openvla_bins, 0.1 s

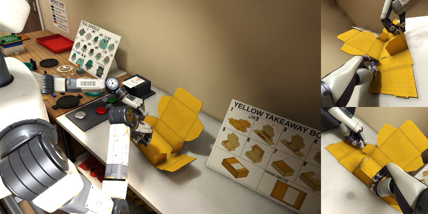R -93 149 1022, -9 82 57, 71 -35 61, 0, tips 15 39 124, 20 52 126, 5 51 124, -12 48 122, -28 49 109. L -105 64 1208, 30 87 40, -84 4 54, 0, tips 33 -78 94, 29 -110 122, 5 -40 64, -10 -38 59, -22 -38 55. Base. Camera 1575, 6 -81 -59

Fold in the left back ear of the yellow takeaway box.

128 128 128 128 128 128 0 128 128 128 128 128 128 128 128 128 128 128 128 128 128 128 128 128 127 128 128 128 0 128 128 128 129 127 127 128 128 128 128 128 128 128 128 128 128 128 128
